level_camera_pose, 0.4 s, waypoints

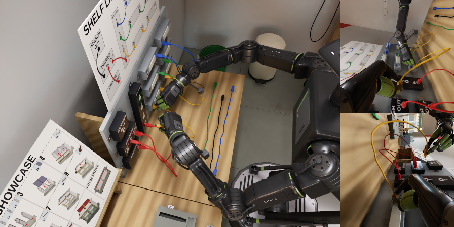R -104 968 761, -74 67 2, -18 -17 -97, 0, tips 16 37 124, 16 58 126, 6 45 63, -10 43 56, -22 41 51. L -71 845 573, -62 68 39, -23 32 -92, 1, tips 15 -35 125, 16 -57 126, 7 -45 62, -10 -43 55, -22 -42 51. Base. Camera 1066, -4 80 60, 100 5 0
R474742440426567502482483403000t500500500i500500500m500500500r500500500l500500500 L482711393438568539477532408001t500500500i500500500m500500500r500500500l500500500 B500500500

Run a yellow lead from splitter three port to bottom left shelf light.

R474742440426567502482483403007t501494500i499505500r499500500 L482711393438568539477532408000t503484495i503516494l501500500
